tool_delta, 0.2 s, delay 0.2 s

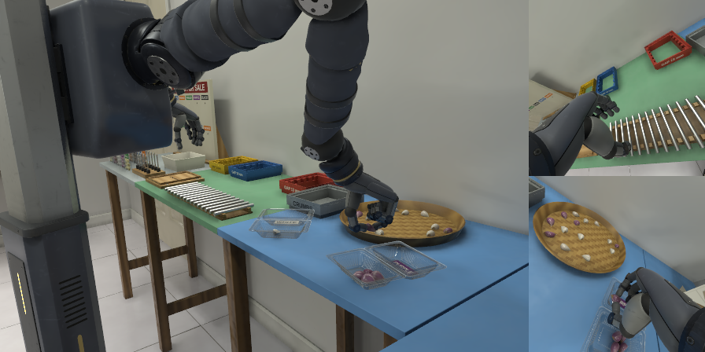R 192 293 756, 1 100 0, 95 -1 31, 4, tips 18 33 106, 18 60 109, 7 44 63, -10 42 57, -22 41 51. L -245 167 1283, 0 100 0, -65 0 -76, 60, tips 15 -10 124, 21 -84 125, 4 -84 125, -12 -85 122, -27 -87 109. Camera 352, -1 22 98, 100 5 0

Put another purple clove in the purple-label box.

R459442523501501481496t499501499i501494497m500500500r500501499l500500500 L500500500t500500500i500500500m500500500r500500500
